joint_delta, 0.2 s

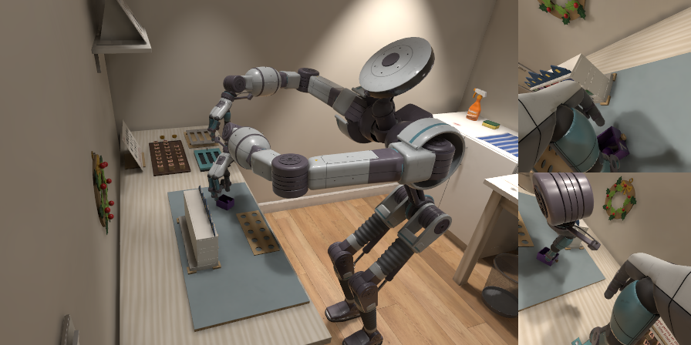R joints 148 90 -113 109 105 -54 -20, 642 -488 207, 6 4 -100, 82 57 8, 36, tips 22 19 153, 21 97 155, 9 55 93. L joints 116 -4 -95 82 61 -112 120, 693 -212 72, -12 11 -99, -76 -65 3, 36, tips 21 -19 153, 21 -97 154, 9 -54 92. Torso joints 385. Base. Camera 972 1013 909, -29 -81 -51, -95 31 5

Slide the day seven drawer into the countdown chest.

R500500500500500500500499t500500500i500500500m500499499 L495518524526545508518501t500500500i500500500m500500500 B500500500
